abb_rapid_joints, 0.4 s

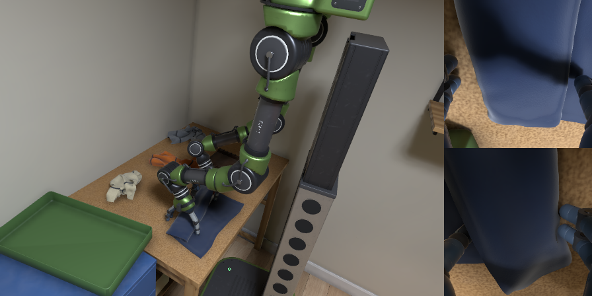R joints -27 2 66 23 -103 33, 324 -46 23, -2 1 -100, 99 -14 -2, 86, tips 0 -52 145, 12 51 146, -12 51 146. L joints -10 -3 72 2 -110 2, 325 173 24, -2 0 -100, -99 14 2, 124, tips 0 71 146, 12 -70 146, -12 -70 146. Torso joints 838. Base. Camera -36 956 939, 25 -81 -52, -92 -37 13
T_ROB_R: MoveAbsJ [-27.3,2.2,66.2,23.1,-102.6,33.3], vmax, fine, tool0;
T_ROB_R: g_MoveTo 86.3;
T_ROB_R: Set_thumb [0.0,-52.4,145.4];
T_ROB_R: Set_index [11.5,51.1,146.4];
T_ROB_R: Set_middle [-11.5,50.9,146.2];
T_ROB_L: MoveAbsJ [-10.4,-3.3,72.5,1.9,-110.2,2.3], vmax, fine, tool0;
T_ROB_L: g_MoveTo 124.4;
T_ROB_L: Set_thumb [0.0,71.4,145.7];
T_ROB_L: Set_index [11.5,-70.1,146.4];
T_ROB_L: Set_middle [-11.5,-70.1,146.4];
Set_torso [838.0];
Set_base [0.0,0.0,0.0];

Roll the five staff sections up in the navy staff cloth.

T_ROB_R: MoveAbsJ [-26.8,3.2,64.3,23.6,-103.2,32.7], vmax, fine, tool0;
T_ROB_R: g_MoveTo 86.8;
T_ROB_R: Set_thumb [0.0,-52.7,145.4];
T_ROB_R: Set_index [11.5,51.5,146.4];
T_ROB_R: Set_middle [-11.5,50.4,146.3];
T_ROB_L: MoveAbsJ [-10.2,-1.9,69.9,1.9,-110.7,2.1], vmax, fine, tool0;
T_ROB_L: g_MoveTo 124.5;
T_ROB_L: Set_index [11.5,-70.2,146.1];
T_ROB_L: Set_middle [-11.5,-70.2,146.1];
Set_base [-0.2,0.1,0.0];
